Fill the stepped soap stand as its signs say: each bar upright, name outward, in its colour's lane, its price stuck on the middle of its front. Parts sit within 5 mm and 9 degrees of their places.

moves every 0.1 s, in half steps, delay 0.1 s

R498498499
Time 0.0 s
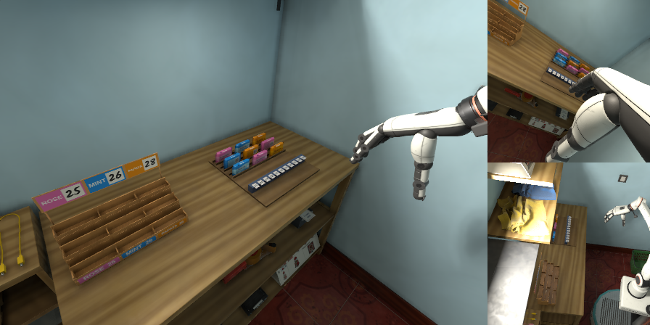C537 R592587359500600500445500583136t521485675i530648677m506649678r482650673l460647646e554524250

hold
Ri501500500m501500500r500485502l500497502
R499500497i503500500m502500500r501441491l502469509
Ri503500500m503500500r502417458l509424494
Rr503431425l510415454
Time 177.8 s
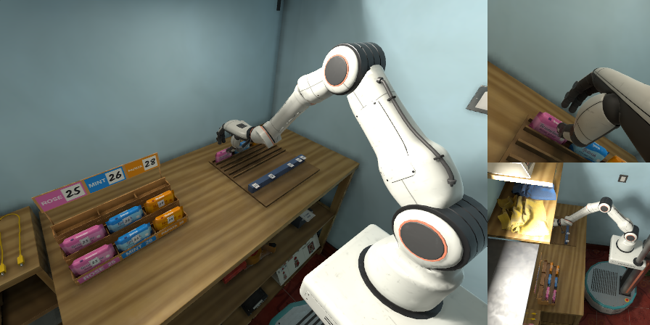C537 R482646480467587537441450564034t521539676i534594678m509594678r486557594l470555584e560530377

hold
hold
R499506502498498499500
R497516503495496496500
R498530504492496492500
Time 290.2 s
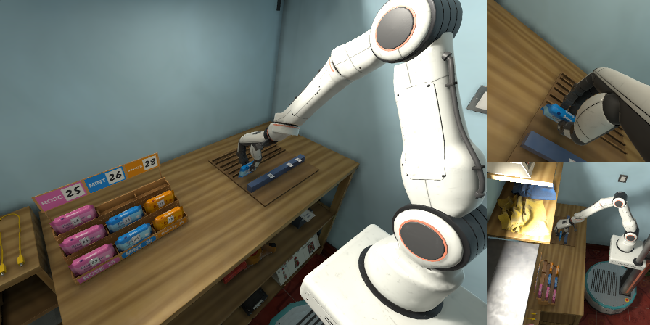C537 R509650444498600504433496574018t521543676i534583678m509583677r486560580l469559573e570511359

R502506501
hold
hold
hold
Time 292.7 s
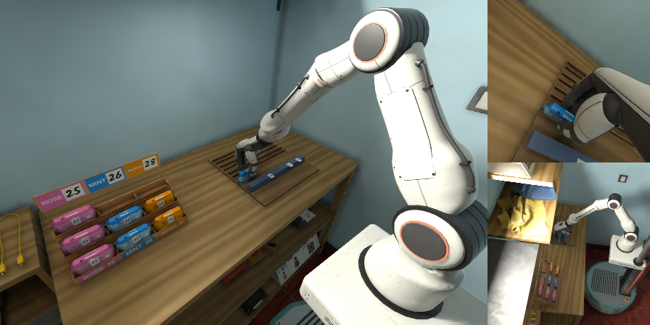C537 R509657445506600495437508578019t522543676i534583678m509583677r485561579l469559573e566515363

Rt500499500i500501500m500501500l500500501
Rt500498500i500502500m500502500l501500500
Rt500498500i500503500m500503500l501500500
Rt500496500i500504500m500504500
Rt500498500i500506500m500506500r500498503l501498503
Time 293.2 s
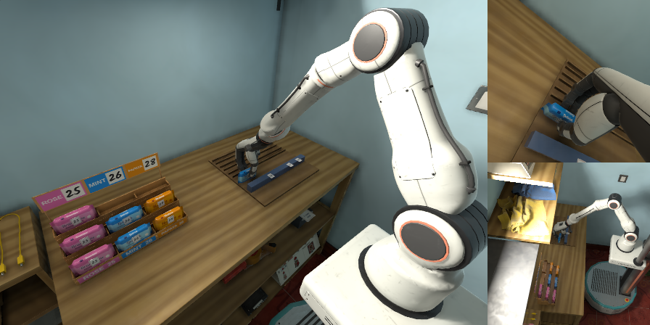C537 R509657445506600495438508578026t522540676i534587678m509587677r485561579l469559573e566515363

Rt499500500i500505500m500505500r500499505l501498505
Rt500501500m500504500r501496507l500499504
Rr500498508l501498507
Ri500501500r500499506
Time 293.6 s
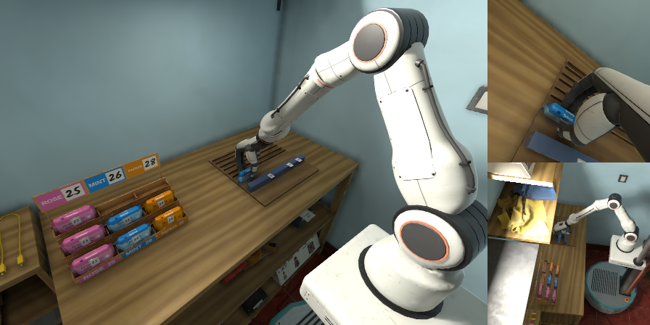C537 R509657445506600495438508578032t521539676i534592678m509592677r486557586l469557578e566515363

R503498499499498502500r500501505l501499505
R503500499498496504500r500500503
R503500499498496506500r500500503l501500502
R503498499499498508500
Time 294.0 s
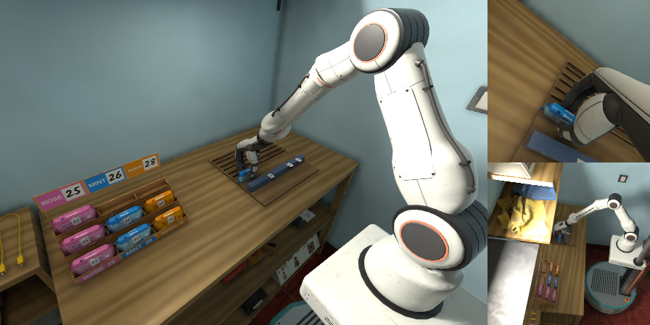C537 R509657444505600494436508576032t522540676i534593678m509593677r486557593l469556584e567515364

R503498497501496509500
R503498497502496510500
R503498499504496510500
R503498497506496511500
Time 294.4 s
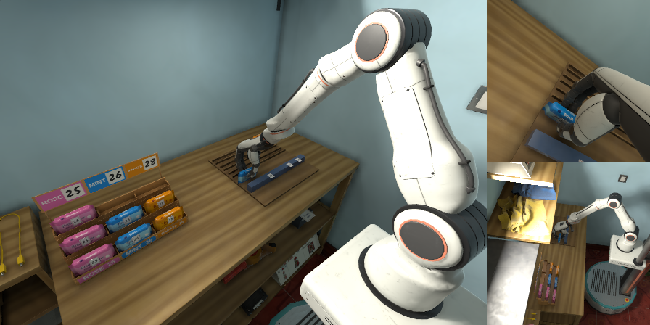C537 R509657444497600495433502574032t522540676i534593678m509593677r486557594l470555585e569515365

R503498497509496510500
R502498496511496509500
R502498494512498507500
R500498494515500506500
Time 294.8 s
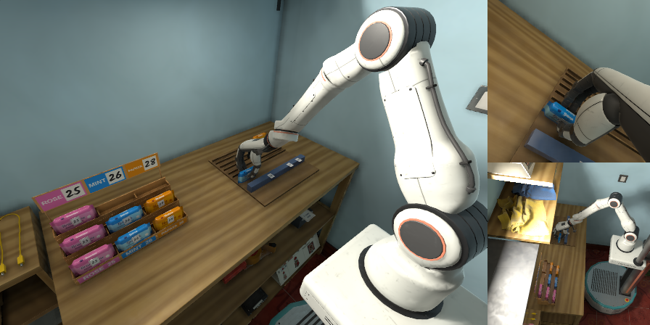C537 R509657444492600502431493572032t522540676i534593678m509593677r486557594l470555585e570514364

R502498494517502507500
R504500495517506511500
R506500496517512516500
R507502494520510519500
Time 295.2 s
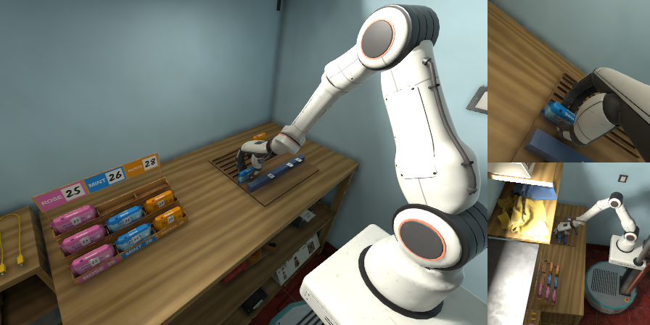C537 R509657444485598514435479573032t522540676i534593678m509593677r486557594l470555585e570514364

R508502492525504519500
R509500495522500516500
R507500494515496511500
R502500494508494506500
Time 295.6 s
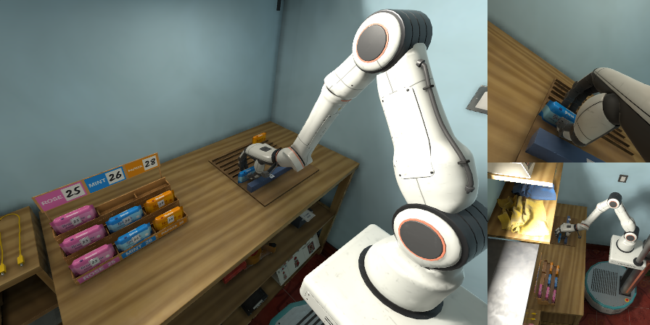C537 R510657444473591531440459569032t522540676i534593678m509593677r486557594l470555585e569517367

hold
R500498500500500500500
hold
R501498498
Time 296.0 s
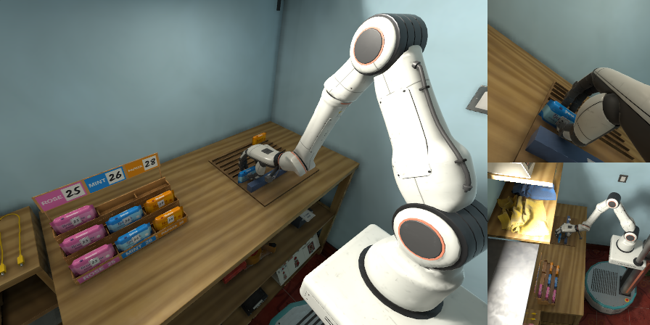C537 R510657444472591532440458568032t522540676i534593678m509593677r486557594l470555585e569517368

Rt500501500i500499500m500499500
Rt500505500i500495500m500496500
hold
Rt500504500i500495500m500496500
Rt500499500i499500500m500496500
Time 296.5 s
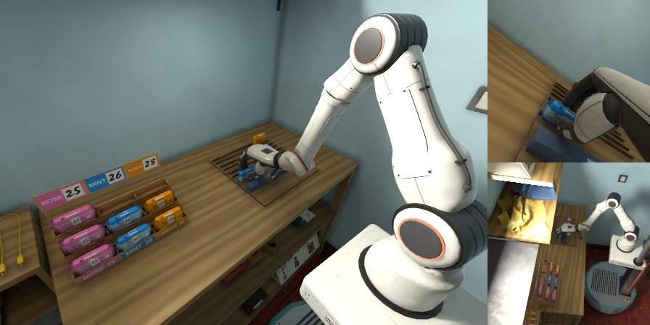C537 R510657444472591532440458568025t522543677i534589678m509589678r486557594l470555585e569517368

Rm500496500
Rt500501500i500499500m499500500
Rt500506499i500497500m499500500r500500499l500500499
Rt500509498i500495499m500499499r500500496l500501497
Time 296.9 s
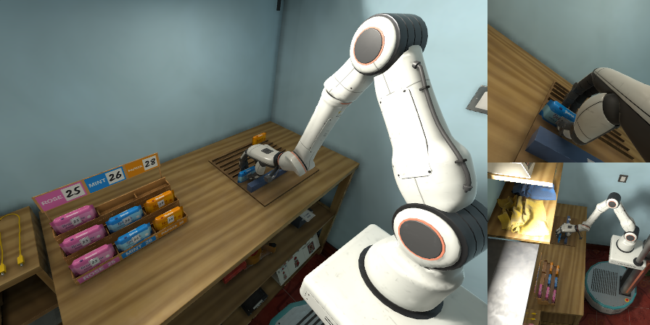C537 R510657444472591532440458568024t522543677i533588678m509587678r486557594l470555585e569517368

Rt501510497i499494498m500496498l501500496
Rr500500496l501501496
R505482493498506499500t501509498m500495499r500500496l501501496
R509464489495512496500m500496499r500500496
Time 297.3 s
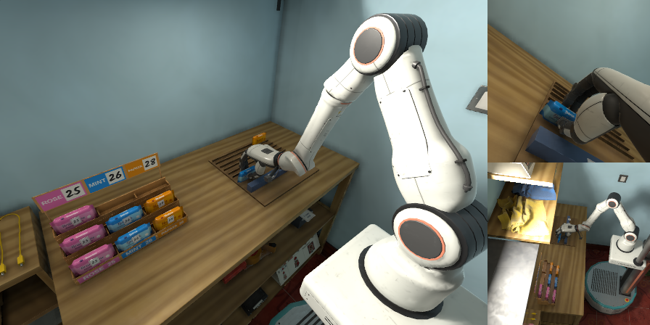C537 R510656443473591532441458569019t521546676i533586678m509586677r486557588l470557579e569516366

R490452478497510497500r500501496l500501497
R461452469500506500500r500501496l500501497
R430454455
R404454440502496501500r500501496l500501497
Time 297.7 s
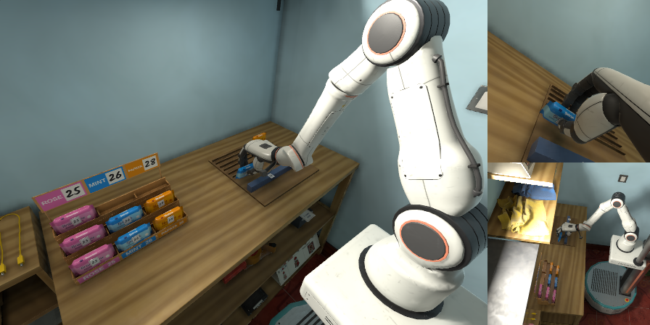C537 R505647439476592532445460573019t521546676i533586678m509586677r486558584l469558576e568509355

R392452431
R390450430502496501500
R389448430503496503500r499502498l500501499
R391454429503496503500
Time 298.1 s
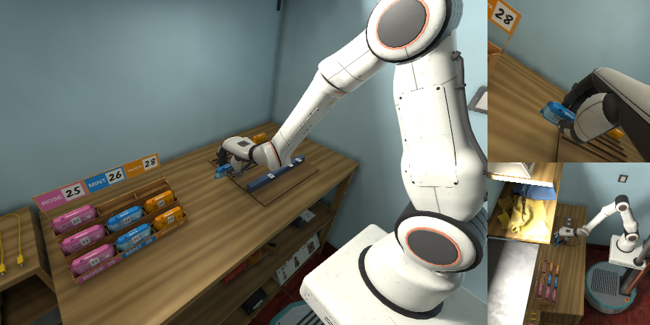C537 R482637424475591533443459571019t522546676i533586678m509586677r486559581l469559573e562506343

R389458428505496504500
R387460427505496504500
R389466428503496503500
R388470425501496503500
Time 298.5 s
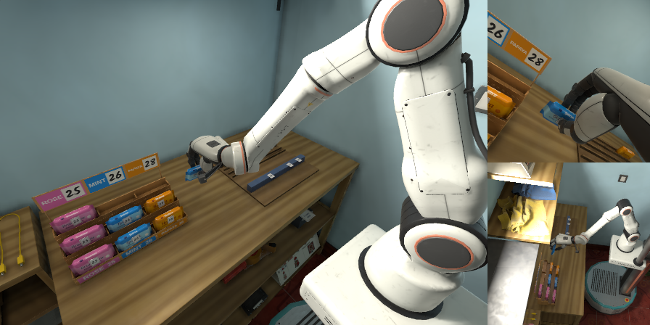C537 R457629409472589535442455568019t522546676i533586678m509586677r486560580l469560573e555507334

R389478423500496504500
R389484423
R389490423501496503500
R389492423503496503500
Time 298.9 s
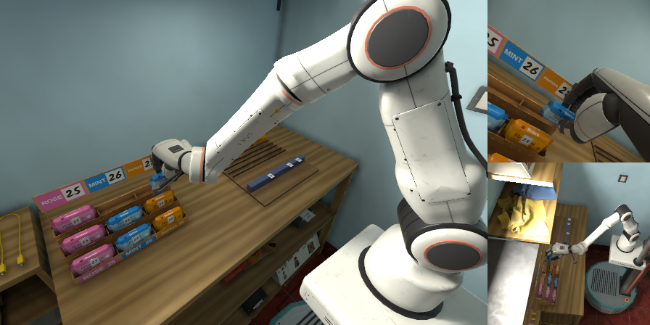C537 R431625392471589535441454567019t522546676i533586678m509586677r486560580l469560573e544512329

R396498426
R407504433502496505500
R429506447
R456504466
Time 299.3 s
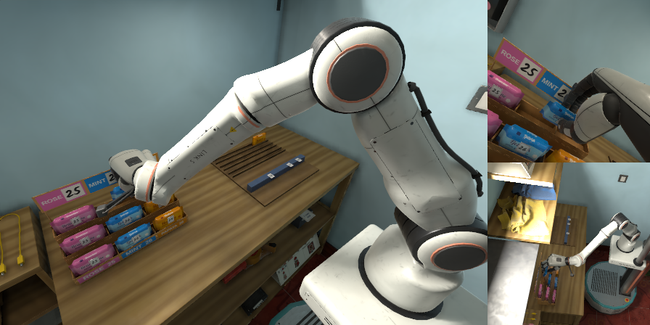C537 R409626377469588536440453565019t522546676i533586678m509586677r486560580l469560573e532521323

R478500484
R495498496501498503500
hold
hold
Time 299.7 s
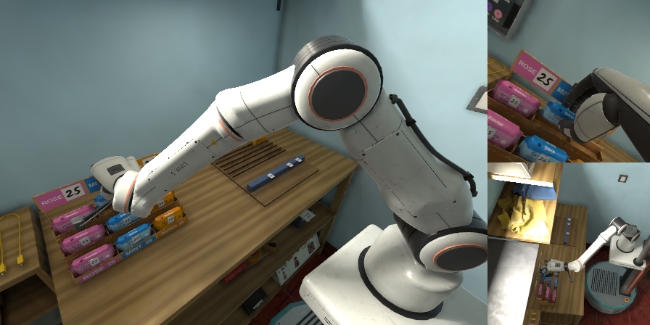C537 R404627373468588536440452564019t522546676i533586678m509586677r486560580l469560573e530523322

hold
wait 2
R504496502
R504496502500502500500
hold
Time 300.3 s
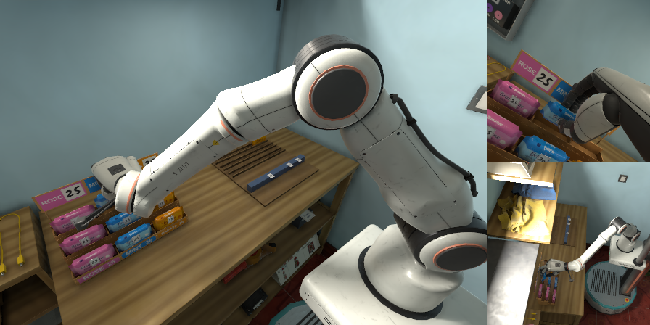C537 R405627374468587536440452564019t522546676i533586678m509586677r486560580l469560573e530523322

hold
hold
R501502503496502498500
R498508504493506495500
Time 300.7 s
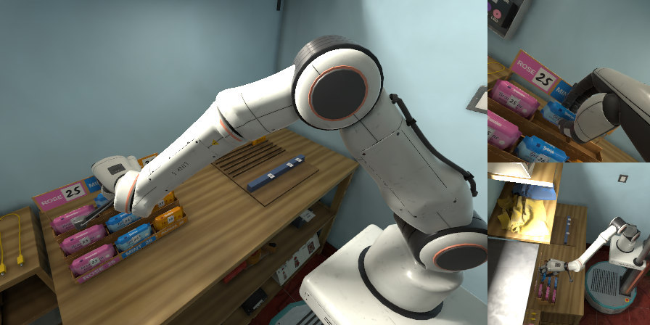C537 R405627374468588536441452565019t522546676i533586678m509586677r486560580l469560573e530523323

R498520506493506495500
R496530505495504496500t501506499i500497500
R498530504496502498500t500502500i500499500m500499500
R499526502498500499500t500500499i500501500m500501500
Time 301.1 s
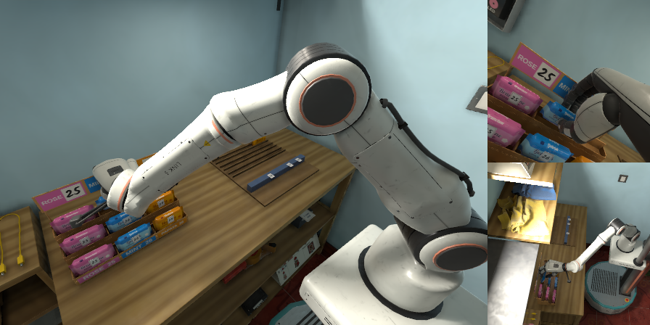C537 R404633375473590533442457569019t522545677i533586678m509585677r486560580l469560573e527527323

R501514503t500500499i500502499m500503500
R501506503t500499500i500503500m500504500
Rt500499500
hold
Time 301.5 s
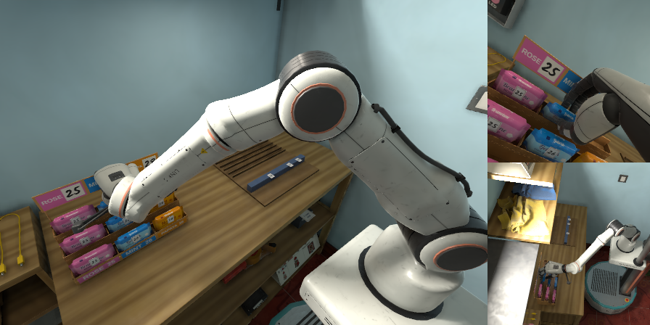C537 R403635374472590534442456569023t521543676i533588678m509586677r486560580l469560573e526528323

Rm500504501
hold
Rm500504501
R503496503504500502500m500504501
R504494502510500506500m500505500
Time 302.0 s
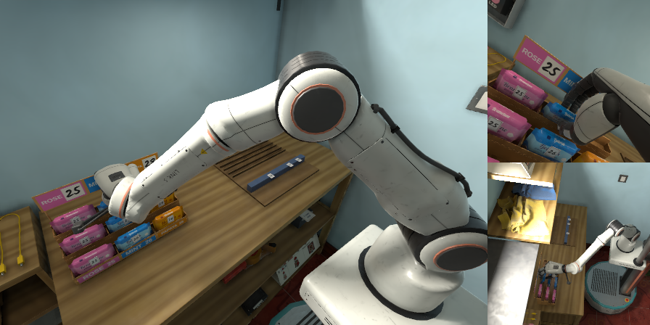C537 R404635375472589535442455568024t522543676i533589678m509587677r486560580l469560573e526528323

R504490500517500511500
R505486498520498515500r501500500l499500500
R508482497521494517500
R509476493518492518500m501501501
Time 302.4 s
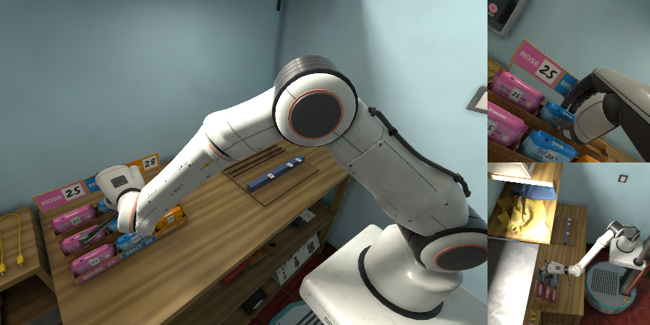C537 R404632375462580546447440560026t522543676i533589678m509592677r486560580l468560573e525529321

R516460483m500498500r499500500l501500500
R523444475499498502500i500501500m500499500r499500504l501500503
R528448479495500496500r499498505l502497507
R535470495493500495500t500496500i500505500m500503500r500500507l502497508
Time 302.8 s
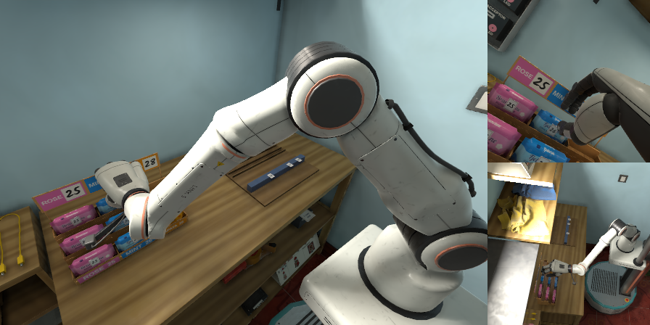C537 R408623371458577547448437557026t522543676i533589678m509591677r486560583l469559576e531522320

R549492527493500495500m500504500r500499506l501498505
R568504561r500500505
R584512585l500500502
R593516595499500497500r500500503l500500502
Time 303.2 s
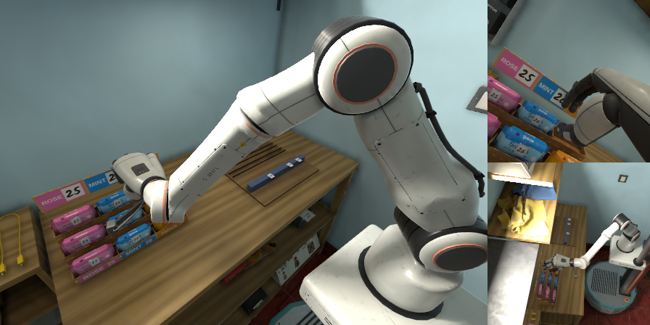C537 R421624382460580545446440559034t521539676i533594678m509595677r486559590l469557581e538516325

R595516600l500500502
R594516602r500499502
R593516604498502499500r500499502l501499501
R592516606497502497500l501499501
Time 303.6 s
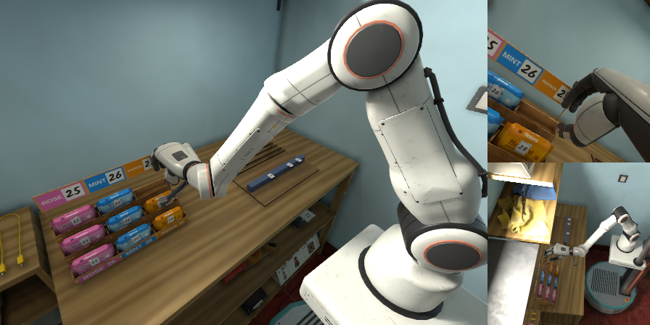C537 R441628404461581544445441559034t521539676i533594678m509595677r486558593l469556584e546512335

R590514607r500499501l501499501
R590516607496502498500
R587516608
R587514608499502497500
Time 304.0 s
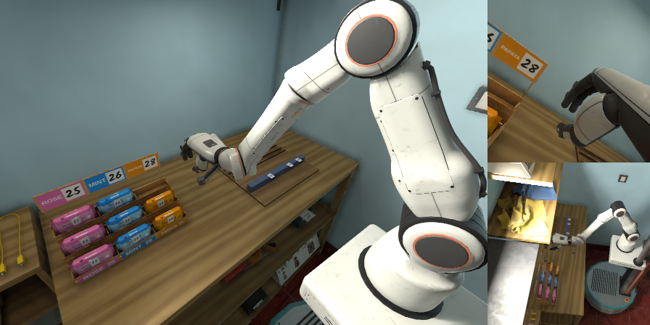C537 R460631428462582542445443561034t521539676i533594678m509595677r486557594l470555585e553512347

R586514610499502497500
R583512608
R582514610499500497500
R582514610499500497500
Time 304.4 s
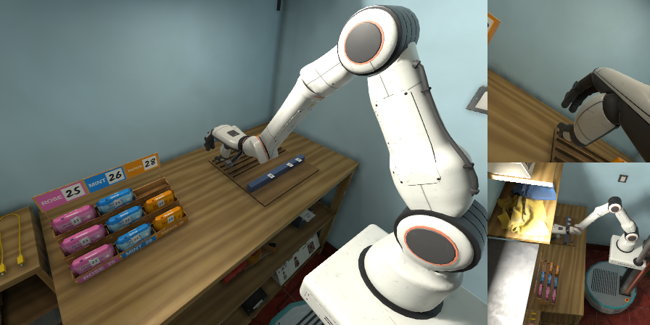C537 R480636455464584541443445562034t521539676i533594678m509595677r486557594l470555585e560515360

R582514610498502499500
R581514607498502499500
R581514612
R579514611
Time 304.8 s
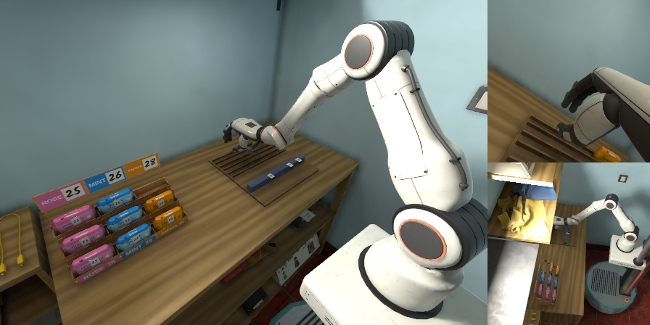C537 R497640479464585539443447563034t521539676i533594678m509595677r486557594l470555585e568522373

R581514612499502497500
R579512611
R577512610501500498500
R576514608501500498500
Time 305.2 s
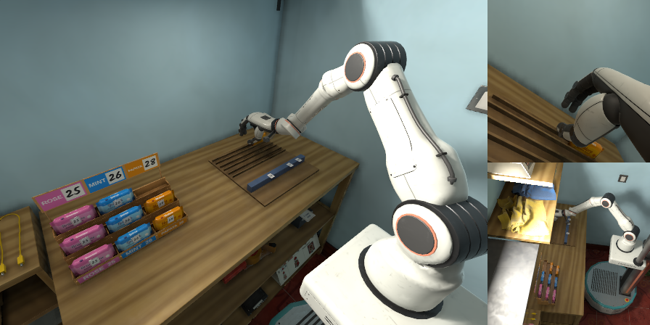C537 R512643500466586538442449564034t521539676i533594678m509595677r486557594l470555585e576533385

R572512602
R563508589500502500500
R547504565
R528500542503502499500
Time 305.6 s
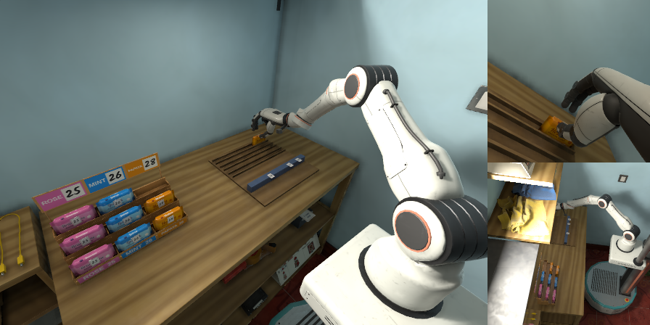C537 R527646520466587536442451565034t521539676i533594678m509595677r486557594l470555585e583547394

R509498519
hold
hold
hold
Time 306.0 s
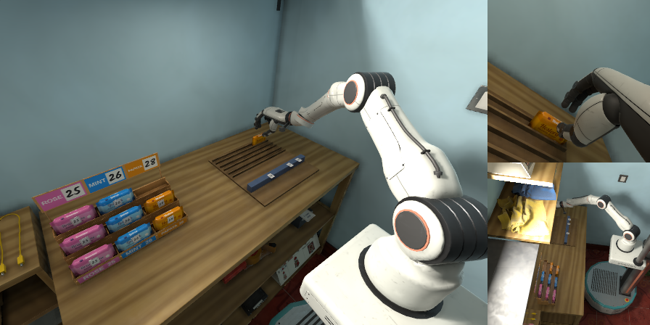C537 R528646522467587537442450564034t521539676i533594678m509595677r486557594l470555585e584549395

hold
hold
hold
R495498496
hold
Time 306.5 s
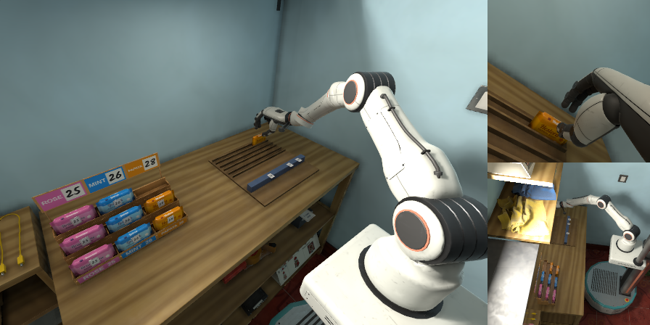C537 R528646522467587537442450564034t521539676i533594678m509595677r486557594l470555585e584549395

hold
hold
R498506499496498498500
R497516501495498496500
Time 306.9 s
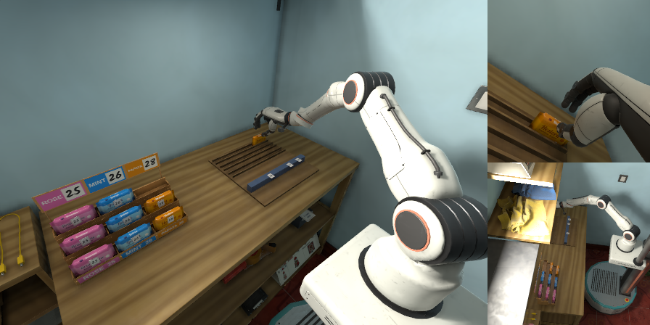C537 R527646522467587537442450564034t521539676i533594678m509595677r486557594l470555585e583549395

R497528503494498493500
R497532503494498493500t500501500i500498500m500498500
R497534501493500495500t500503500i500496500m500496500
R498528499
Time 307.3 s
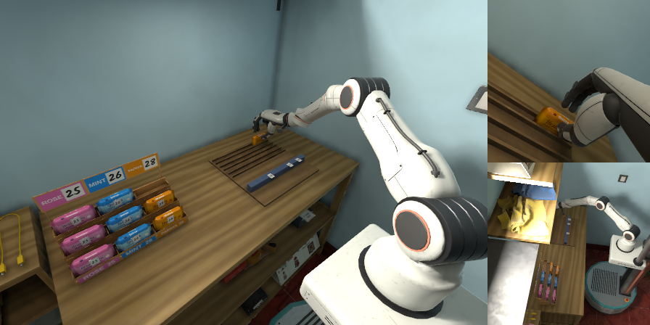C537 R527654523470590532439457566033t521539676i533593678m509594677r486557594l470555585e582555397

R499514497t500503500i500496500m500496500
R499502497500500500500t500503500i500496500m500496500
Ri500496500m500496500
Rt500503500i500495500m500496500
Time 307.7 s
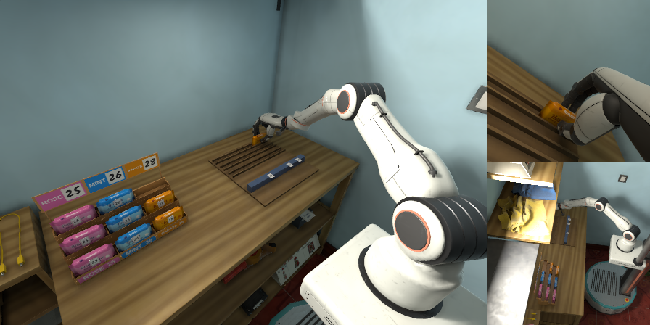C537 R527657523471591531439458567024t522543676i533588678m509588678r486557594l470555585e582556398

R501498498t500498500i500501500m500496500
Rt500499500i500499500m499500500
Rt500504499i500498499m500500499r500500499l500500499
Rt500508499i499495499m500498499r500500496l501501497
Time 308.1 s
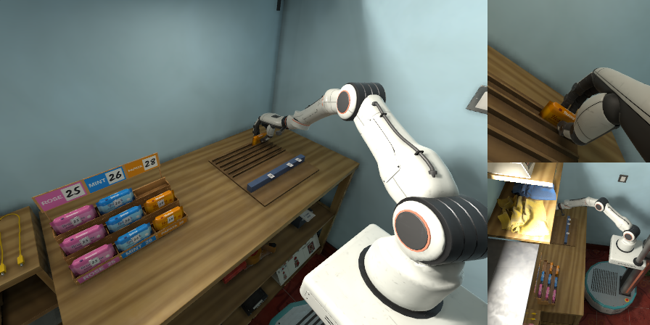C537 R527657523471591531439458567023t522542676i534586678m509587678r486557594l470555584e582556398

R501498498t501510498m500496499l501501496
R503498497i499495499m500496499r500500496l501501496
Rt501509498i500494499m500496499r500500496l501501496
R501498498r500500496
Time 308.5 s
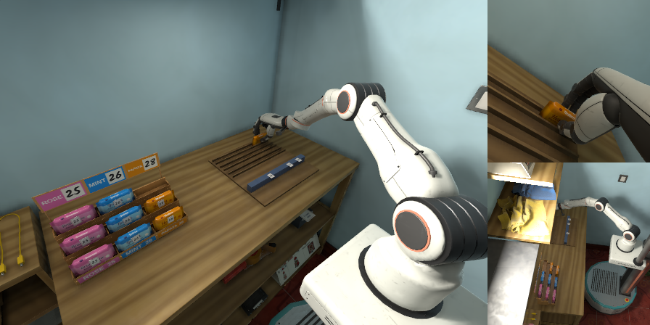C537 R527657523471591531439458567020t522544676i533585678m509585677r486557589l470556580e582556398

Rt501509498m500496499r500501496l500501497
Ri499495498r500501496l500501497
R502490494
R508474490r500501496l500501497
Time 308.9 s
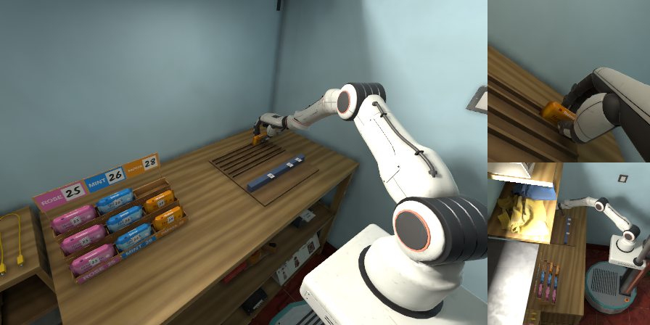C537 R527657523471591531439458567019t522544676i534584678m509585678r486558584l470558576e582556398

R523464477499500497500
R542470450496502494500
R557482422492504492500t501510498r499502498l500501499
R565492397490502492500
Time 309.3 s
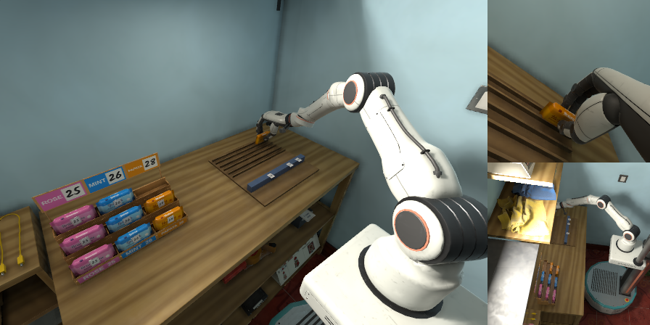C537 R534651515474592530438460568019t522544676i534584678m509584678r486559581l469559573e586542392

R564500384489500491500
R561504380489498491500
R553506394490498494500
R542508416490498494500
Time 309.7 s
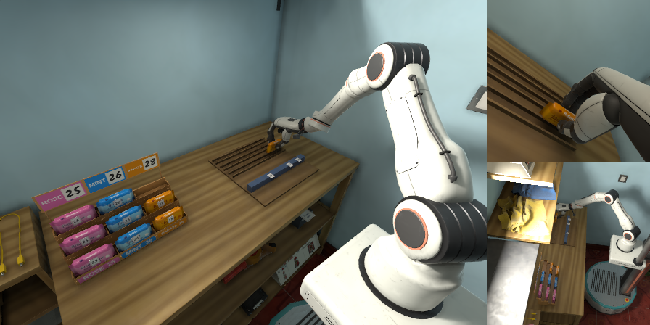C537 R549651489480595525437468571019t522544677i534584678m509584678r486560580l469560573e591526382

R527518446490498494500t500505498i500498499m500498499
R512528472490498494500t500500499i500499500m500499500
R502528490492500494500t500499500i500501500m500501500
Rt500499500i500502500m500502500
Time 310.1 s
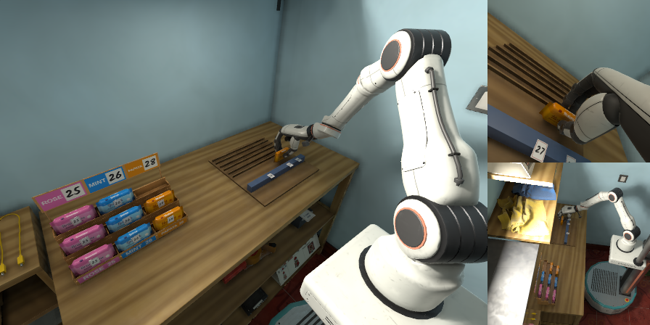C537 R552657482483597519436475572021t521543676i534584678m509585678r486560580l469560573e591525381

R501500498t500498500i500503500m500503500
Rt500497500i500503500m500503500
Rt500497500i500506500m500506500r500500504l501497503
Rr500498505l500498504
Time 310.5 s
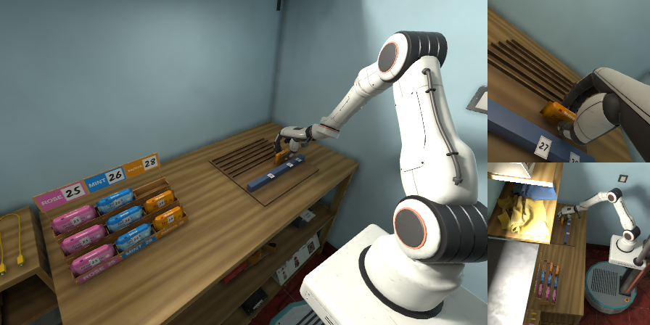C537 R553657482484597518436475572028t521540676i534589678m509589678r486560581l469559573e591525381

Ri500504500r500496507l501497508
R501484498505500504500r500498508l500499505
R503466497510500508500t500502500i500500501m500499500r500500509l501499507
R511458489516498513500t500505500i500494500m500495500r500501506
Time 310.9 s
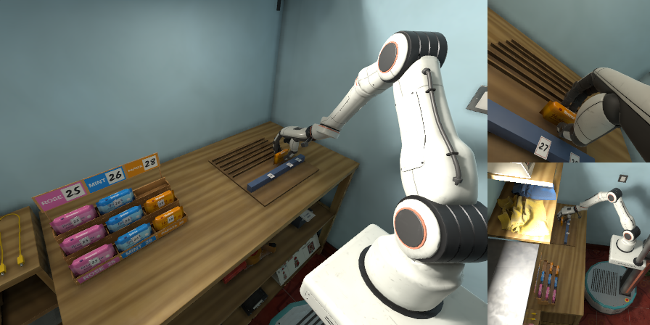C537 R552655482482596521436473572032t521539676i534593678m509593678r486557589l469556580e592523379

R518462477522498520500i500495500
R535476467525500528500t500504500i500494500m500495500
R553490461529502534500t500504500i500495500m500495500
R565508469528504531500
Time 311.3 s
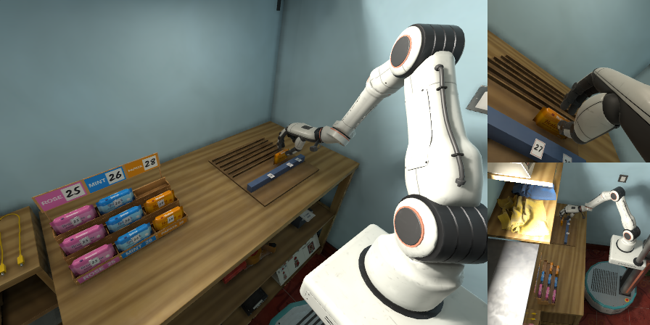C537 R557647478467587537442451565021t521545676i534587678m509587678r486557594l470556584e600522379

R570516482528502527500t500504500
R560518492522498520500t500502499i499498499m499499499r500500499
R544518499517498511500t500499500i499500500m499500500r500499500
R524512499510498506500t500501500i500499500m500499500
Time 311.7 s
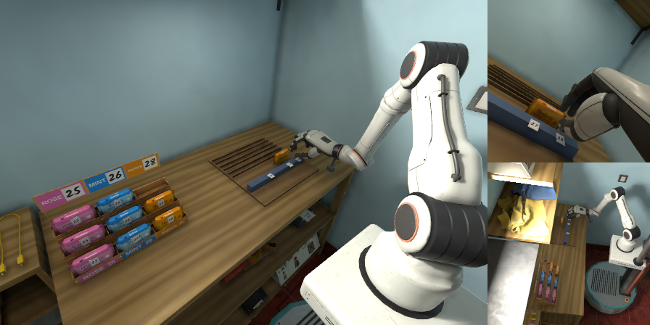C537 R570649475454572552453430554013t522549676i533583677m509583677r486557593l470556584e611533385

R510506498t500504500i500498500m500498500r500500498l501500499
Rt501509498i500496499m500496499r500500496l501500496
Rt500500501i500502500m500501500r500500501l500500501
Rt499497501r500500502
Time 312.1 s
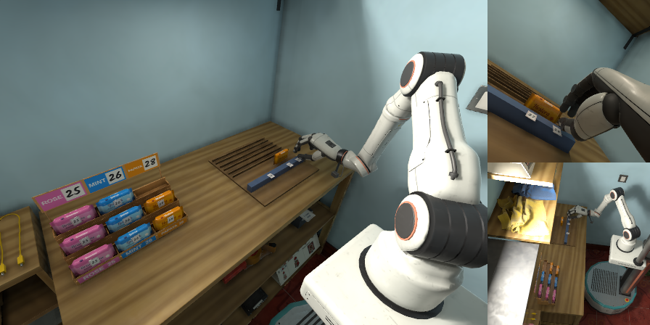C537 R572650476452569554454428552006t522554675i533581677m509581677r486556591l470556582e612535387

R506498490504500502500m500503501
R517502479507500505500
R525512471512500512500
R529522467520500519500
